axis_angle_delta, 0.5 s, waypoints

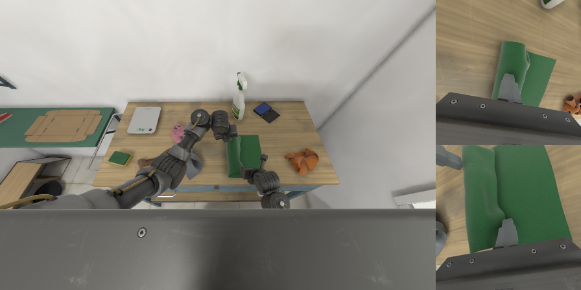R 398 -141 873, 57 20 -80, 1 -97 -24, 0. L 552 -63 917, 21 -26 -94, 1 -96 27, 0. Base. Head 0 59. Camera 118 0 1575, 52 0 -86, 0 -100 0

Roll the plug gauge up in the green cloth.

right position: 0.0 1.4 0.0
left position: 0.0 0.0 0.0
base: 0.0 0.0 0.0
